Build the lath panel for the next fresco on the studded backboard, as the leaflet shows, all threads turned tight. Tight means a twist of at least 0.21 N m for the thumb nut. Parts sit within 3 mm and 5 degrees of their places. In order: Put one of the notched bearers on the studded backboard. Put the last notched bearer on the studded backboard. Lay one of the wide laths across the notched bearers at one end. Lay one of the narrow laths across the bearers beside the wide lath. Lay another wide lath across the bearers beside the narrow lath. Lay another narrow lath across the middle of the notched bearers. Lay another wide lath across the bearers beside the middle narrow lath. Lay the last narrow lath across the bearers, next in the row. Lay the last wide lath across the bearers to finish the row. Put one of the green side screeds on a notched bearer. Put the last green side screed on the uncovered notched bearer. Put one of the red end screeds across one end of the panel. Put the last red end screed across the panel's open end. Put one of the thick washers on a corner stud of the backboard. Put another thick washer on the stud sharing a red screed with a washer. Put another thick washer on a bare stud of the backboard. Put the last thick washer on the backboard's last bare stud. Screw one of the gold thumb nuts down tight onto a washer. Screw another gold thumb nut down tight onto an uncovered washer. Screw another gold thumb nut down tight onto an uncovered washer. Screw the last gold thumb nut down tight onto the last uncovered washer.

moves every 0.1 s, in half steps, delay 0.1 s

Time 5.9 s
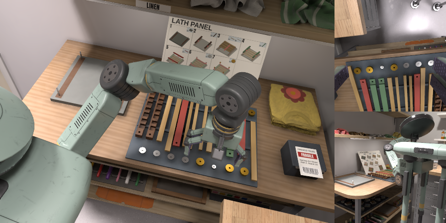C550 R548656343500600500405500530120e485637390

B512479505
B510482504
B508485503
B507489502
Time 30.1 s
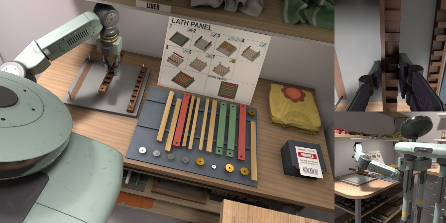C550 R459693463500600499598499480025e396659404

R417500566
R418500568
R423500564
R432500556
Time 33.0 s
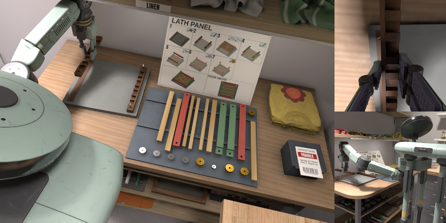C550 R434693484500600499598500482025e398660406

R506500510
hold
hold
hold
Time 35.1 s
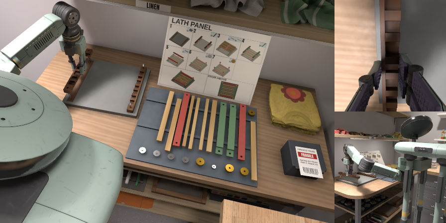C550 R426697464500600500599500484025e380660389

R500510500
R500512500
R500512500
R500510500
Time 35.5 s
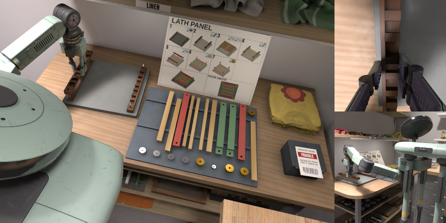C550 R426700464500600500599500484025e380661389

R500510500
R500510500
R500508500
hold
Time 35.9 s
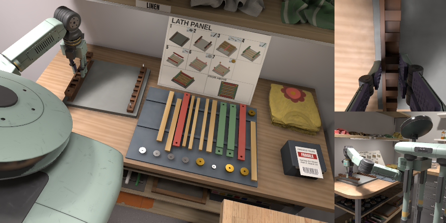C550 R426702464500600500599500484025e379662389

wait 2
R500502500
R500506500
R500510500
R500510500
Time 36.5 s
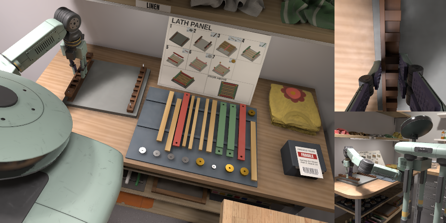C550 R426703464500600500599500484025e379663389

R500510500
R500512500
R500512500
R498510501
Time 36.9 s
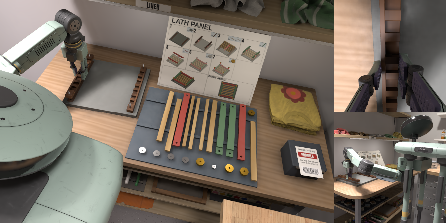C550 R426705464500600500599500484025e379664389

R498510501
R500512500
R500512500
R499510498
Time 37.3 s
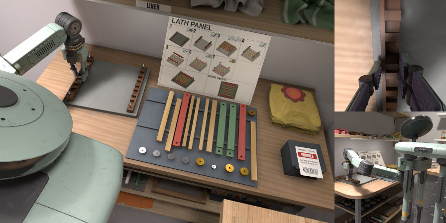C550 R426707464500600500599500484025e378665389

R499510498
R500510500
hold
R501506502
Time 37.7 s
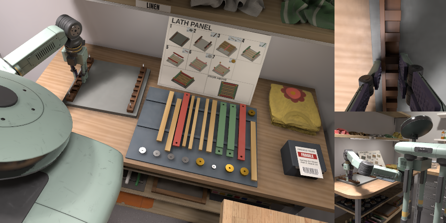C550 R425709464500600500599500484025e378666389

hold
R500500500
hold
hold
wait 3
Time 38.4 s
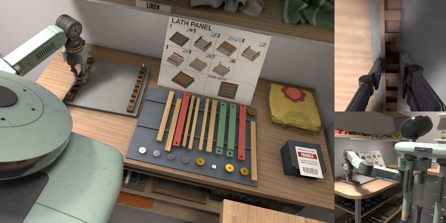C550 R425709464500600500599500484025e378666389

R501500502500500500510
R501500502500500500508
hold
hold
hold
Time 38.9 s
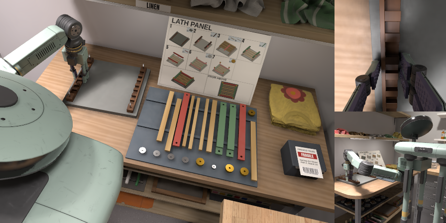C550 R425709464500600500599500484034e378666389

hold
R500500500500500500481
hold
hold
hold
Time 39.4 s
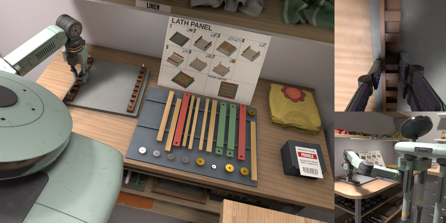C550 R425709464500600500599500484026e378666389

hold
hold
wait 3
R496500500
R494500500
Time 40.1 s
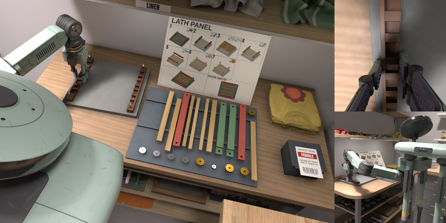C550 R425709464500600500599500484025e378666389

R489500500
R486500502
R482500503
R480502504
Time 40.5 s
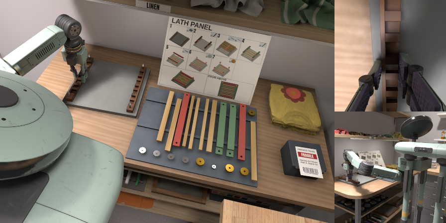C550 R424709464501600500599500483026e377666388

R482502503
R482502503
R481502501
R479500502
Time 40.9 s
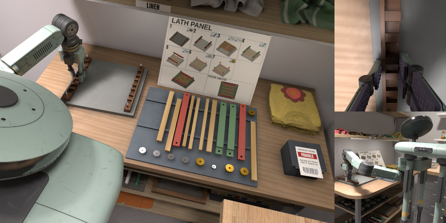C550 R422709464501600500599499483026e377666388

R479500502
R484500502
hold
R490502502
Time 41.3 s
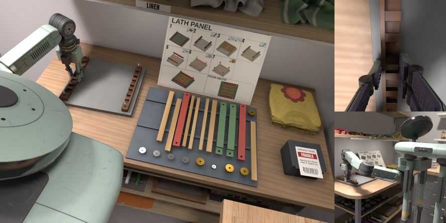C550 R420709465501600500599499483026e376666387

hold
hold
R496502500501498502510
R500502500501498502508
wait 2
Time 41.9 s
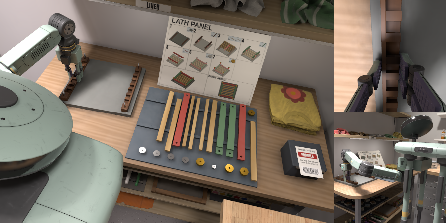C550 R419709465501600500599499484033e376666387

hold
hold
hold
R500484500
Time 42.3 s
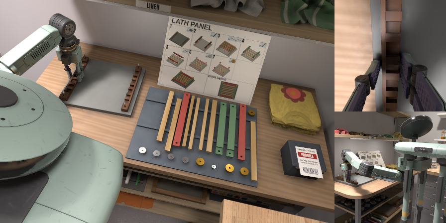C550 R420709465500600500599500484034e376666387

R502466499
R507448497
R520440496500502500494
R548440491
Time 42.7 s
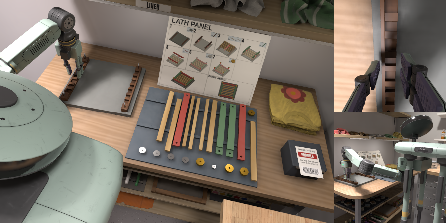C550 R421701464500600500599500484034e378663387

R580450485
R601472478
R608492478
R610500479
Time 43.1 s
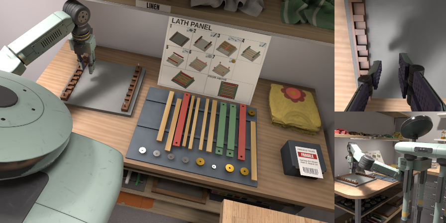C550 R441693460500600500599500483028e386656393

R612500478500502500500
R609500477
R609500477
R612500478499502498500
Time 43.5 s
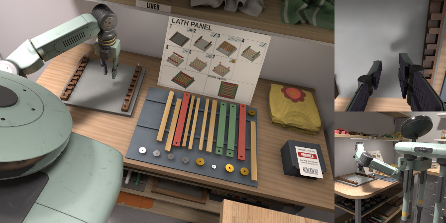C550 R465693455499600500598501482028e396652401

R616500476
R614500477
R612500478
R614500477
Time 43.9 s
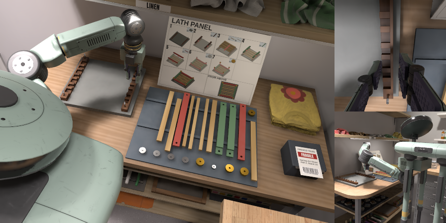C550 R486693451500600500598500482028e407650407

R609500477500502500500e582502536
R606500478e582524542
R598502481e576524534
R582506484e567512520
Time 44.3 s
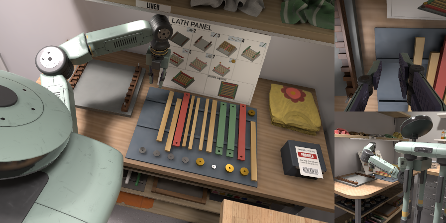C550 R512693446499600500598501481028e429651417

R566508486501502497500
R544512491
R526514494
R512510497
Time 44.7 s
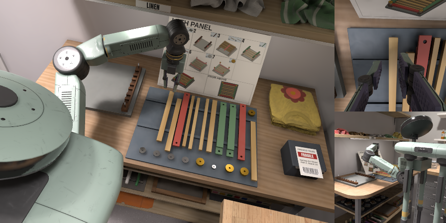C550 R523695444500600500598500480028e438652419

R504504500500500500500
hold
hold
R497504486
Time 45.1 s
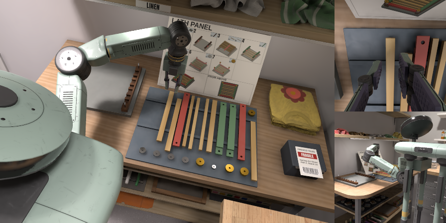C550 R523696444500600500598500480028e438653419

R492510471
R490516454
R487522441
R485530431
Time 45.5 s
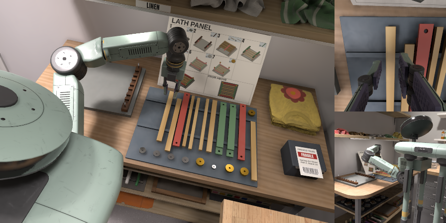C550 R522698436500600501598500480028e435652418

R484534429
R488540440
R492540458e487530510
R495536476e493540516
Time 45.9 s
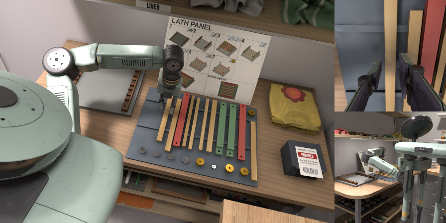C550 R519706423500600501598500480028e429653417

R498524490e497534514
R500512496e501520508
R499504498
hold
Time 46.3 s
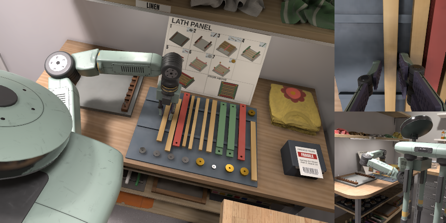C550 R518711421500600500598500480028e428660420

hold
R501500502500500500482
R503500501
hold
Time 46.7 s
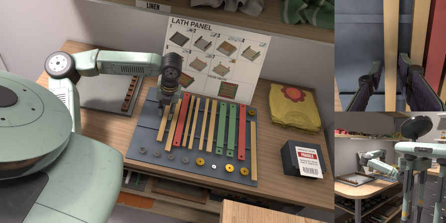C550 R518711421500600500598500480023e428660420

hold
hold
hold
hold
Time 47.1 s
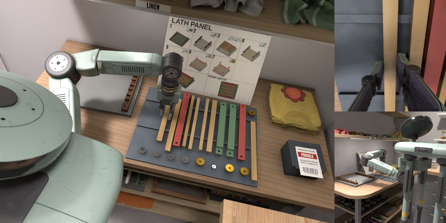C550 R519711421500600500598500480019e429660420

R500486500
R500470500
R497452503500494500500
R490440506500488500500
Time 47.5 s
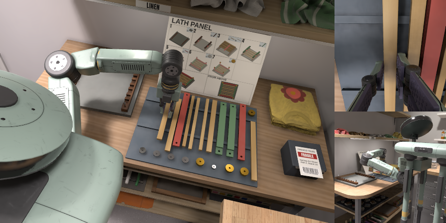C550 R518706421500600500598500480019e429658420

R470436521500480500500
R448440536500470500500
R431460552500462500500
R421484560500460500500
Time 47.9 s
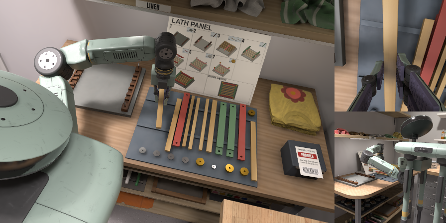C550 R509693428500600500600499502019e421651414

R412496566500456500500
R412500564500454500500e441506477
R414500563501452502500
R412502566501452502500
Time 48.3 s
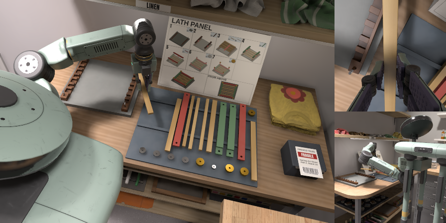C550 R492692440501600500595499531019e411652410

R414500565501452502500
R412500566500450500500
R412500564500450500500
R412500564501450502500
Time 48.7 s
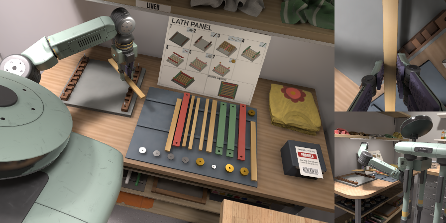C550 R471693456501600500575500567019e400652404

R414500563501452502500
R415500563501454502500
R414500565500454500500
R416500565502456499500
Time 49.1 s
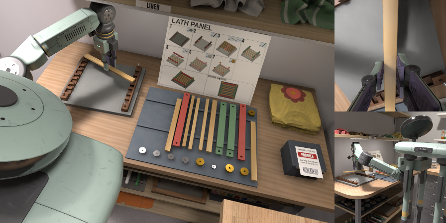C550 R452693469500600499547500588019e397652401

R419500561503460501500
R427500554501468502500e506508508
R439500547501474502500e506512510
R451502538501480502500
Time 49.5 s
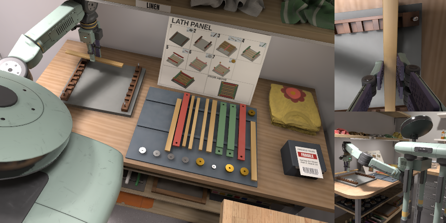C550 R438693480501600499525500597019e397653402

R467500524501488502500
R479500517503492501500
R490502508
hold
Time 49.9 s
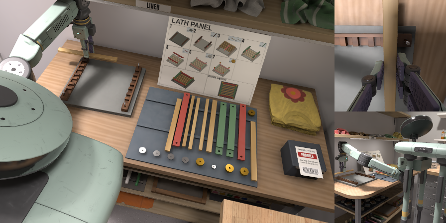C550 R431693485500600501516499599019e398654404

R500500500
hold
R502500499
R514504498
R526508496
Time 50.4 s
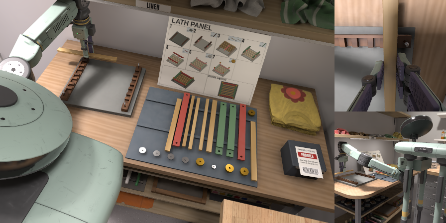C550 R431693485500600501516499599019e398654404

R543514493
R556518490
R569522489
R571522488499502498500
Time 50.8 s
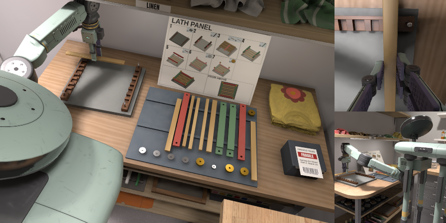C550 R441696483500600501516499599019e400655405

R561524490
R549524493
R533522495
R516516496
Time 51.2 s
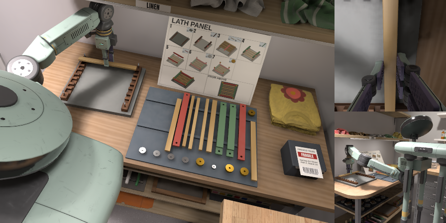C550 R454702482500600500517500599019e403656408

R506510498
hold
hold
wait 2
R498502501
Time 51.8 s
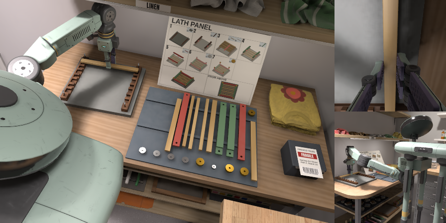C550 R455703481501600500517500599019e403657408

R500506500
R500510500
R500510500
R500510500
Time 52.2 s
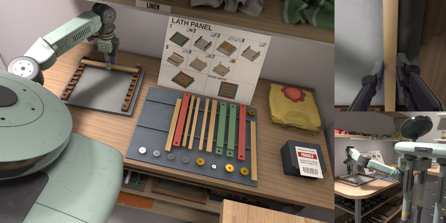C550 R455705481500600500517500599019e403657408

R500512500
R500512500
R500512500
R500510500
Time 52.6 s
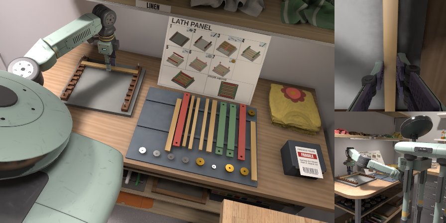C550 R455707481500600500517500599019e402658409

hold
hold
R500502500498500501510
R500500500500500500506
R500500500500500500500
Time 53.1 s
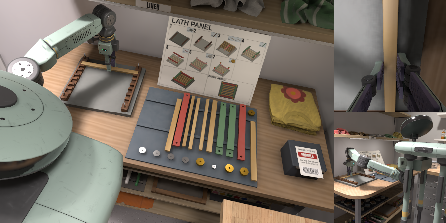C550 R455708481500600500517500599019e402659409

hold
hold
hold
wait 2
R500484500
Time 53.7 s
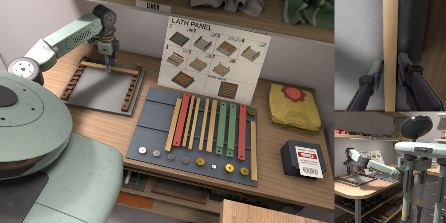C550 R455708481500600500517500599025e402659409

R502468499
R509450496500506500500
R520442492500514500493
R548446480500524500500
